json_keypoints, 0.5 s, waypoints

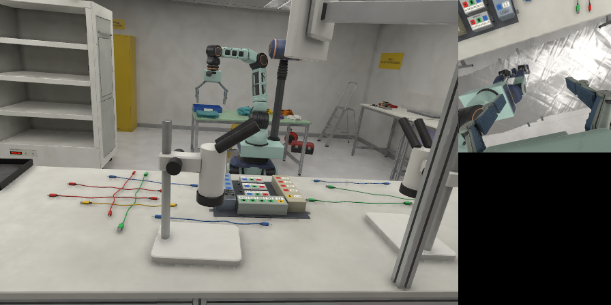R 133 -308 353, 0 0 -100, 0 -100 0, 138. Base. Camera 1795 -350 606, -95 10 -31, 8 99 8
{"arm": {"points": [132.7, -307.7, 473.3, 132.7, -228.7, 353.4, 132.6, -386.7, 353.3]}, "base": [0.0, 0.0, 0.000]}

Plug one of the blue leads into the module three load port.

{"arm": {"points": [189.7, -315.7, 472.2, 183.8, -248.5, 358.1, 187.1, -361.0, 347.6]}}
